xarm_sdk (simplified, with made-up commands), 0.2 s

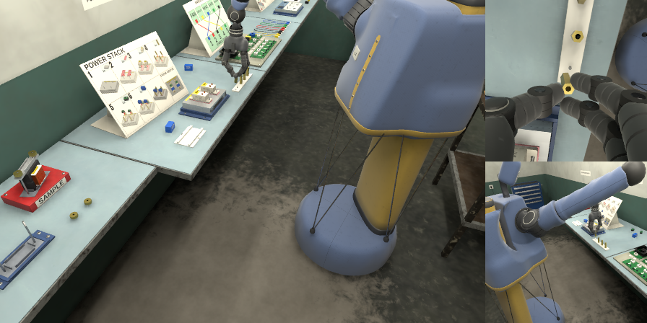R 609 -282 909, 0 0 -100, -94 35 0, 0, tips 0 -13 175, 15 14 178, -15 4 175. Base. Camera 753 1184 1579, -10 -77 -63, -99 11 3
arm.set_servo_cartesian([608.8, -282.0, 909.3, 179.8, -0.1, -110.7])
arm.set_gripper_position(0)
arm.move_thumb(0.0, -12.9, 175.5)
arm.move_index(15.2, 13.8, 178.4)
arm.move_middle(-15.2, 3.8, 175.0)
base.move(0.0, 0.0, 0.0)

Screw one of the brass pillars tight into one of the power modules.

arm.set_servo_cartesian([632.5, -263.9, 940.1, 180.4, -0.1, -91.0])
arm.move_thumb(0.0, -6.2, 172.6)
arm.move_index(15.2, 4.1, 174.4)
arm.move_middle(-15.2, 4.1, 175.2)
